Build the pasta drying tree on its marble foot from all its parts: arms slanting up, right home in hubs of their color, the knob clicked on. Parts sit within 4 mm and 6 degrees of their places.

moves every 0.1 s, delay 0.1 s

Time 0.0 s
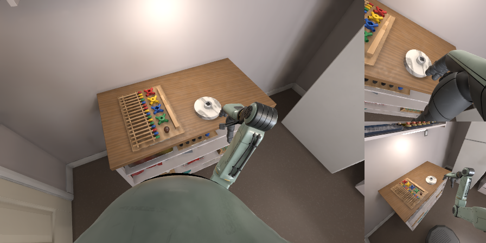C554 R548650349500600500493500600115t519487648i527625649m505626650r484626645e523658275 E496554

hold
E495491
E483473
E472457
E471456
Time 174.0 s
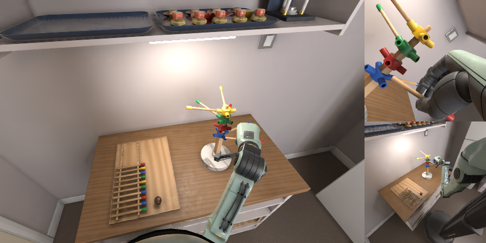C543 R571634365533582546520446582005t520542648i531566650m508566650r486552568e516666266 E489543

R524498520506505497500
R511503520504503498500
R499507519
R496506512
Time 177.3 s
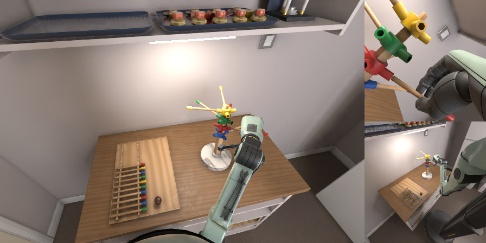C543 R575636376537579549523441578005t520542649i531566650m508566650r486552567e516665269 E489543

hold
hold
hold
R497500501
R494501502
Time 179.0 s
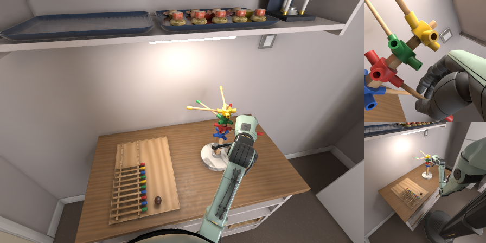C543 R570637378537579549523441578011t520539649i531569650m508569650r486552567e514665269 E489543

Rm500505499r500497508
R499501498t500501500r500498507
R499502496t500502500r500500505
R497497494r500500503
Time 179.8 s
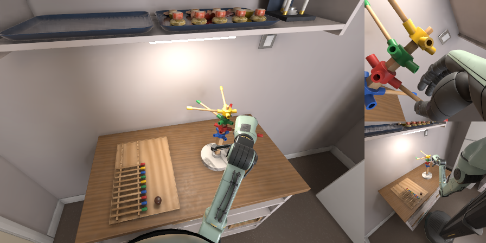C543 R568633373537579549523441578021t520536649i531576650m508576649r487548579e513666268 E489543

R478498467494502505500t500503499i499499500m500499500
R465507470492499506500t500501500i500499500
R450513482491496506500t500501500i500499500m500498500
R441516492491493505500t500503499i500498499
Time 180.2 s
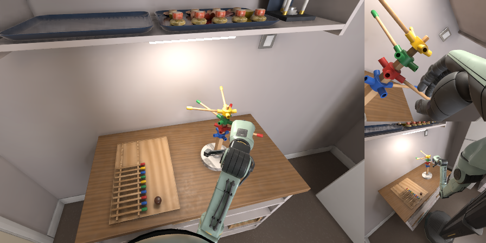C543 R555633361532585542526449582016t520539648i531574650m508575649r487548579e508668264 E489543

R438517499491491504500t499500500i500499500m500500501
R438518502491491504500t499500500m499500500
R439519504491491505500t500504499i500498500m500498499r500500499
R440521506491490505500t500501500i500499500m500499500r500500501
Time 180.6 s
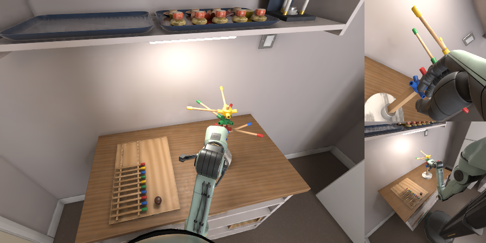C543 R528641360522591534518462591014t519540648i531573650m508573650r487548579e501668262 E489543

R441524509490490505500t501502500i500499500m500498500r500500499
R441526512489491505500t500498501i500501500m500501500r500500501
R442527515490492505500
R443528515490492504500m500501500
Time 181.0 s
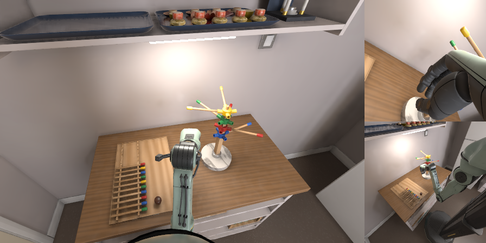C543 R501652364512597522508477597011t520541648i531572650m508572649r487548580e496668266 E489543

R444529513489492504500
R443529511490493504500
R442528509491493503500
R441527508491493503500
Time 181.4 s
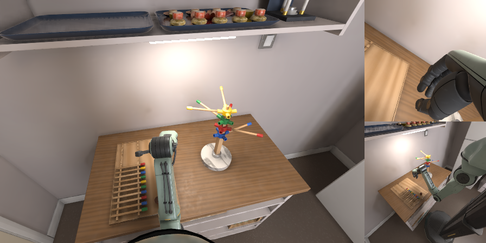C543 R476664368506600507498493600013t519540649i531572650m508572650r487548580e489666272 E489543

R441527506492493503500
R440526505493494502500
R440525505493494502500
R443524504493494502500
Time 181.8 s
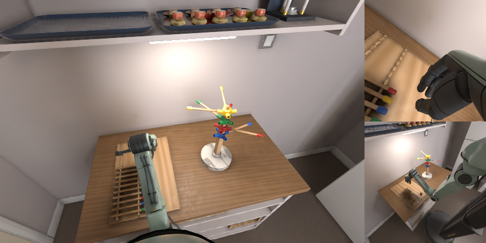C543 R449676370504600495488506599013t519540649i531572650m508572650r487548580e481663277 E489543

R447523503494495501500
R455522502496496501500
R464522500497497501500
R476522499498498501500
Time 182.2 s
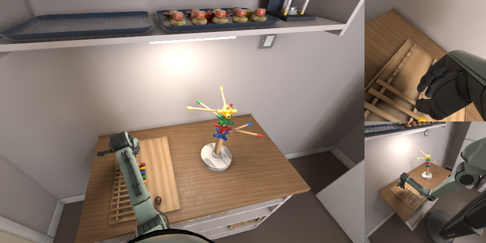C543 R428686371504599486482514597013t519540649i531572650m508572650r487548580e473659281 E489543

R487522500
R494516500
hold
R500501500
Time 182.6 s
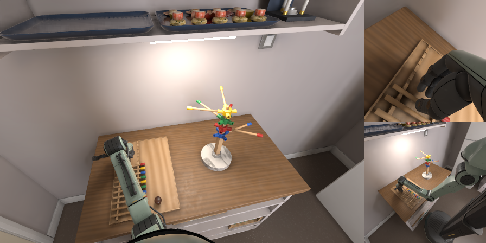C543 R422694370504599485480516597013t519540649i531572650m508572650r487548580e473659281 E489543

hold
hold
R500504500500499501500
R501509500
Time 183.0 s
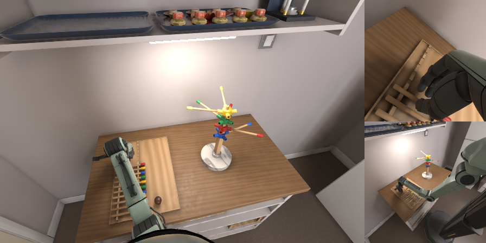C543 R422694371504599485480515597013t519540649i531572650m508572650r487548580e473660281 E489543

R501511500
R500509500
R500508500
R500507500
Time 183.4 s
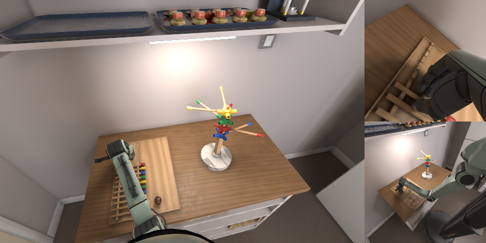C543 R423699371503599485479515597013t519540649i531572650m508572650r487548580e474660279 E489543

R500504500
hold
R500502500499500500500i500499500m500498500
Ri500496500m500496500
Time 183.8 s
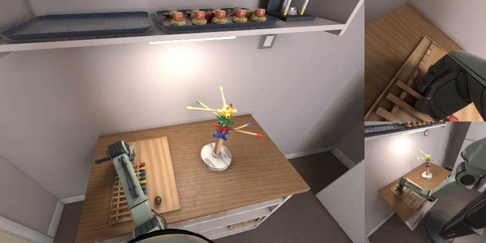C543 R422700371503599485479515597013t519540649i531572650m508572650r487548580e474660280 E489543

Rm500496500
Ri500496500m500495500
Ri500496500m500495500
Ri500496500m500495500
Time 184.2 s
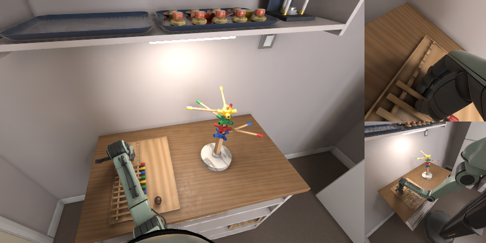C543 R422700371503599484479516597009t519539649i531568650m508568650r487548580e474660280 E489543

Ri500496500m500499500
Rt500504499i499500500m500499499r500500499
Rt501509498i499499499m500497498r500500498
Rt501513496i499497498m500495497r500500496
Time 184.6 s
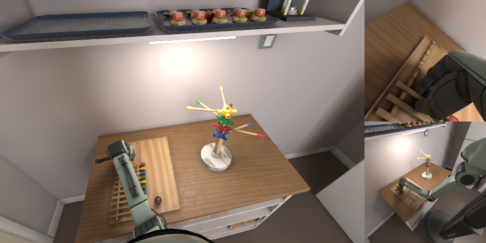C543 R422700371503599484479516597007t519539649i531565650m508565650r487548580e474660280 E489543

Ri499496498
Rm499495498r500500496
Rr500500497
Rr500500497
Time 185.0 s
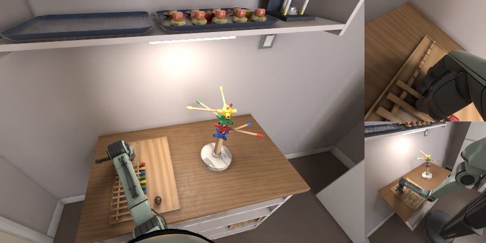C543 R422700371503599484479516596005t519541648i530565649m508565650r487548575e474660280 E489543

Rr500501497
hold
R500498500r500501497
R500495500
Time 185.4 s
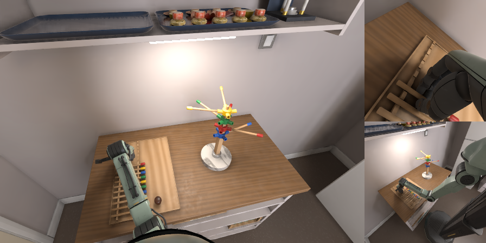C543 R422700371503599484479516596005t519541648i530566649m508565650r487549571e474660280 E489543

R500491500r500501497
R501488500
R502486500501499499500
R504484502501498497500t501511497m500494497r500501499
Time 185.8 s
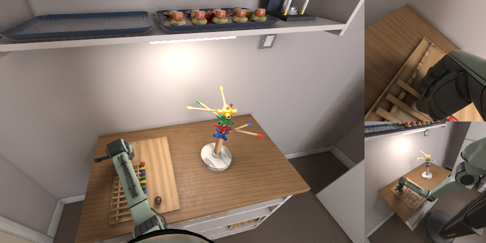C543 R423696371503599485479516597005t519541648i530566649m508565650r487550568e473660280 E489543

R510484503502497492500
R517485505503495488500
R524487506504492483500
R530488507505490479500
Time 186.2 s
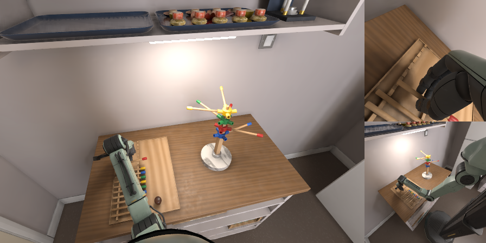C543 R429689372518598489475515596005t519541648i530566649m509565650r487551567e472659282 E489543

R533489508506489476500
R535489509505489475500
R535488509504490474500
R535487509504490474500
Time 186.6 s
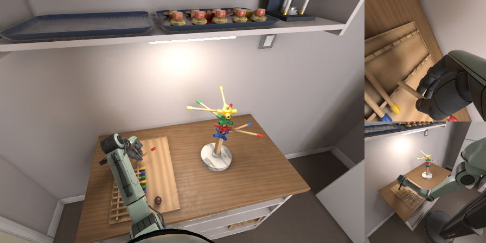C543 R446683377552585503465518592005t519541648i530566649m509565650r487551567e472659281 E489543

R535488509504489474500
R536487509503489474500
R536487508503490473500
R535487508503491473500
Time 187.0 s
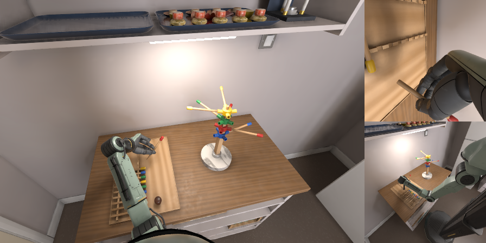C543 R461677381577562515460527588005t519541648i530566649m509565650r487551567e473660279 E489543

R534487508502492473500
R534487507501492473500
R533486507500492473500
R533486507500493473500
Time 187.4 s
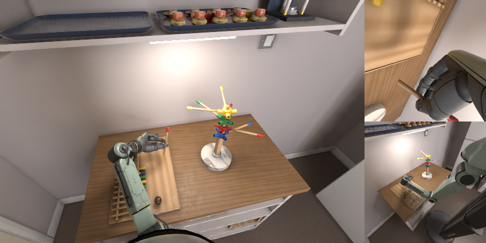C543 R479668385593521530464543583005t519541648i530566649m509565650r487551567e478664274 E489543

R532486507500493473500
R531486506499493473500
R531486506499494473500
R531486506499494472500
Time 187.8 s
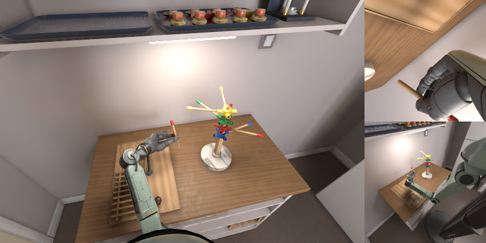C543 R492661389592488538474556579005t519541648i530566649m509565650r487551567e482666270 E489543

R531485505499494472500
R531483505499495473500
R530482504498496473500
R529483504497496474500
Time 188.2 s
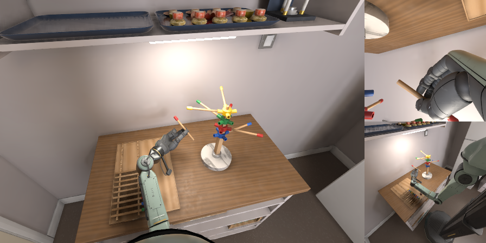C543 R507651392572449547496565576005t519541648i530566649m509565650r487551567e490668262 E489543

R527484504497497476500
R524485505497498479500
R522486508497498483500
R520488511498499488500
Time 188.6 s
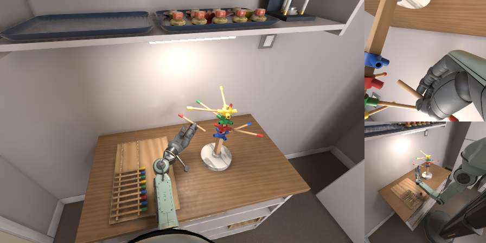C543 R517643395548430553516566573005t519541648i530566649m509565650r487551567e494669260 E489543

R517491513499500494500
R512494513
R506498507500500500500
hold
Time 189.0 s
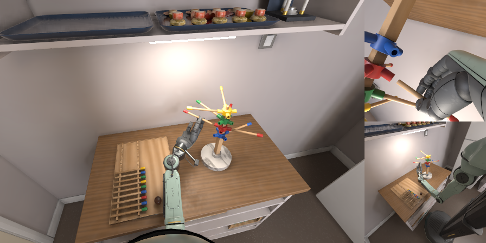C543 R523639400542427554522566572005t519541648i530566649m509565650r487551567e495668264 E489543

hold
hold
R503500497
R506500495
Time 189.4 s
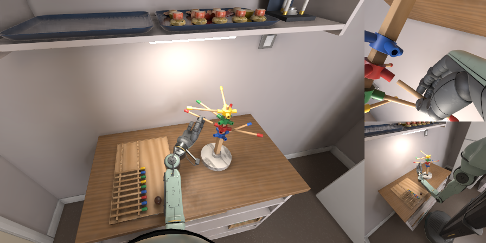C543 R524639400542427554522566572005t519541648i530566649m509565650r487551567e495668263 E489543

R506500496
R505501497500500499500
R504501498
R504501498
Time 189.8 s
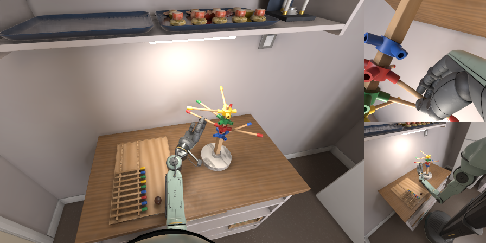C543 R526639398542427554522565572005t519541648i530566649m509565650r487551567e496669262 E489543

R503501498
hold
hold
hold
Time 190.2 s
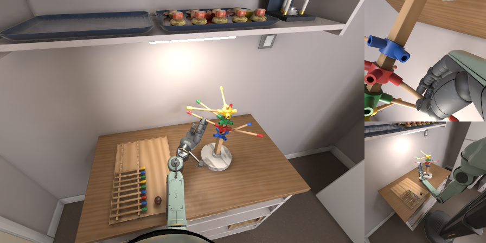C543 R527640397541427554522565572005t519541648i530566649m509565650r487551567e496669261 E489543

R503500499
R506501497
R508501496
R508501497
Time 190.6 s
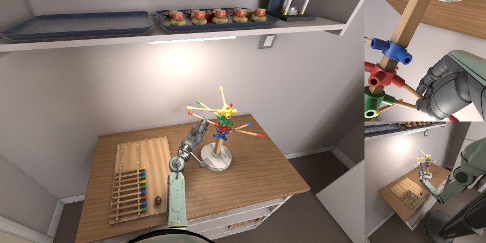C543 R529640396541427554522565572005t519541648i530566649m509565650r487551567e496669261 E489543

R505501498
R503501498t500508498i500497499m499495498
Rt500503499i500499499m500498499
Rt500499500i500501500m500501500
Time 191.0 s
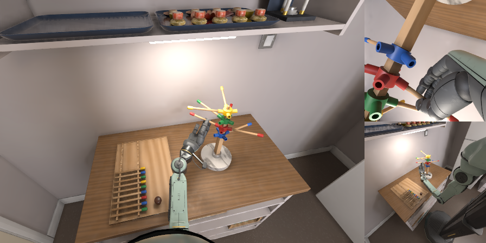C543 R531641396541427554522565572006t519541648i531566650m508565650r487551567e497669259 E489543

hold
Ri500501500m500501500
Rt500499500i500501500m500501500
Rt500497500i500503500m500503500
